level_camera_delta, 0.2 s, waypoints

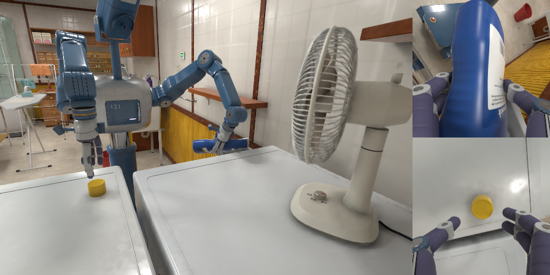R -328 298 598, 0 100 0, -26 0 97, 64, tips 0 -41 145, 12 41 146, -12 40 147. L 48 394 1042, -36 79 49, 7 -50 86, 56, tips 0 39 145, 12 -36 146, -12 -31 146. Camera 518, 1 32 95, 100 -2 0

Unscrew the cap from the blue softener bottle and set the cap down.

R499500500500500500501t500500500i500500500m500500500 L500505499499500495485t500464488i500531492m500528492
